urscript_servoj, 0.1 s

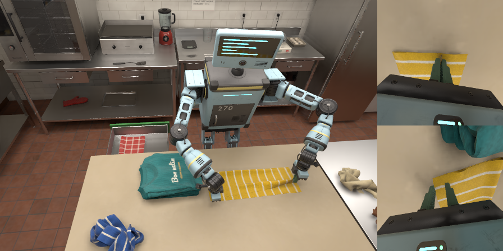R joints 89 25 -96 62 96 -78 -54, 537 -181 850, -19 12 -97, -98 -1 19, 25. L joints 105 50 -122 93 -92 58 123, 473 331 848, 1 0 -100, 98 -18 1, 3. Torso joints 489. Base. Camera 1210 -435 2004, -74 10 -67, 11 99 3
servoj([1.5570, 0.4380, -1.6670, 1.0864, 1.6701, -1.3565, -0.9479]) # right
rq_move(197) # right
servoj([1.8329, 0.8728, -2.1315, 1.6304, -1.6068, 1.0109, 2.1551]) # left
rq_move(249) # left
set_torso([0.489])
set_base([0.000, 0.000, 0.0000])

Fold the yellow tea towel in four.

servoj([1.5764, 0.4435, -1.6707, 1.1147, 1.6370, -1.3398, -0.9179]) # right
servoj([1.8275, 0.8728, -2.1341, 1.6285, -1.6069, 1.0083, 2.1542]) # left
rq_move(246) # left
set_base([0.000, 0.000, 0.0001])
